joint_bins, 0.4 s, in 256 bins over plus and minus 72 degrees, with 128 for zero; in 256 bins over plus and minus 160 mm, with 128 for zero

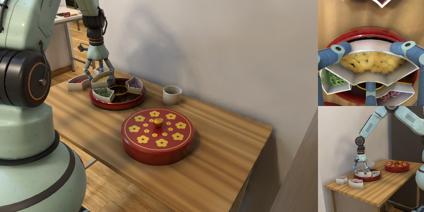R joints -30 35 99 -7 39 54, 425 259 78, 0 0 -100, 95 -32 0, 72, tips 0 -42 146, 35 21 146, -43 24 146. Torso joints 260. Base. Camera -227 -514 556, 69 48 -54, 58 -81 3

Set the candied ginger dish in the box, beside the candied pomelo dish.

128 132 128 127 124 129 102 128 128 128 128 128 128 128 128 128 128 128 128 128
